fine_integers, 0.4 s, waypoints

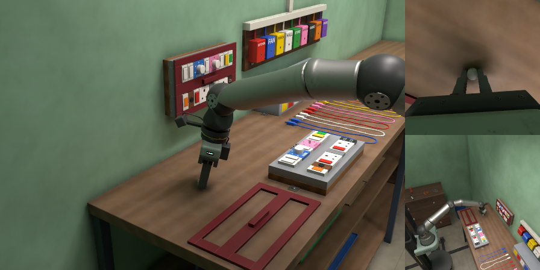R 765 135 16, 19 10 -98, 50 -87 0, 22. Base. Camera 199 909 546, 55 -74 -39, -81 -59 -1
76546,13485,1557,-29684,-7933,-3209,2237,0,0,0

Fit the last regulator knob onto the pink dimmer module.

76127,12726,3571,-29687,-7935,-3201,49,3,6,2
